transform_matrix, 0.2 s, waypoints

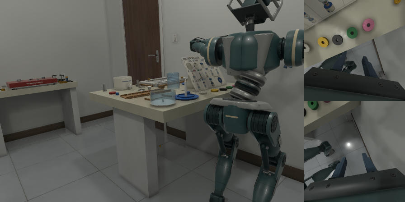R 476 -124 913, 10 28 -96, 93 -37 0, 48. L 401 199 912, 0 0 -100, 68 -74 0, 48. Base. Camera -1245 -376 1055, 73 64 -22, 65 -76 -6
right matrix: 0.350 0.931 0.104 0.476 0.889 -0.365 0.277 -0.124 0.296 -0.004 -0.955 0.913; gripper: 0.048
left matrix: 0.737 0.675 0.001 0.401 0.675 -0.737 0.000 0.199 0.001 0.001 -1.000 0.912; gripper: 0.048
base: 0.000 0.000 0.000

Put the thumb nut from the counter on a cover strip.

right matrix: 0.350 0.931 0.105 0.476 0.889 -0.366 0.276 -0.124 0.295 -0.003 -0.955 0.913
left matrix: 0.682 0.731 0.000 0.413 0.731 -0.682 -0.026 0.202 -0.019 0.018 -1.000 0.908
